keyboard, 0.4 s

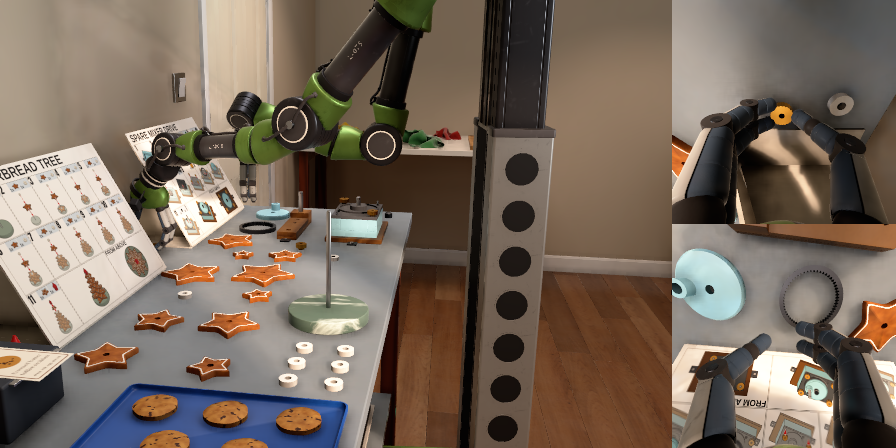R -225 367 1747, 0 100 1, 3 1 -100, 27, tips 0 -23 145, 12 21 146, -12 21 146. L -420 431 1507, 0 100 9, -97 -2 25, 17, tips 0 17 145, 12 -17 146, -12 -17 146. Base. Camera 1302, 0 25 97, 100 -1 0

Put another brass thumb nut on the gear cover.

L> d4 r15 s5 x15 thumb 0 -2 0
